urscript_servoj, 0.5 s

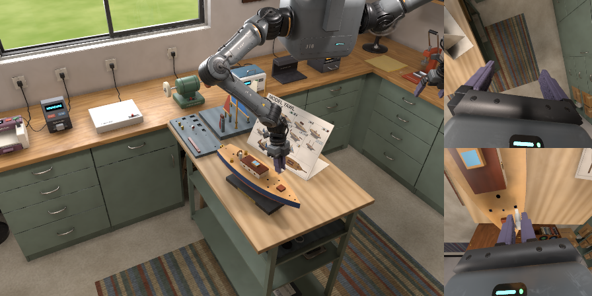R joints 71 54 -125 118 -33 -37 107, 325 -233 191, 21 10 -97, -49 87 -1, 17. L joints -24 130 0 128 -62 26 124, 266 428 459, -34 4 -94, 21 98 -3, 94. Torso joints 774. Base. Camera 1478 -717 1237, -78 15 -61, 19 98 0
servoj([1.2397, 0.9407, -2.1762, 2.0542, -0.5699, -0.6461, 1.8698]) # right
rq_move(210) # right
servoj([-0.4104, 2.2667, -0.0030, 2.2367, -1.0821, 0.4532, 2.1638]) # left
rq_move(0) # left
set_torso([0.774])
set_base([0.000, 0.000, 0.0000])

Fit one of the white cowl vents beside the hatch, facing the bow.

servoj([1.0602, 1.0929, -2.1716, 2.0726, -0.1089, -0.6797, 1.4874]) # right
rq_move(215) # right
servoj([-0.4079, 2.2679, -0.0026, 2.2371, -1.0837, 0.4557, 2.1636]) # left
set_torso([0.773])
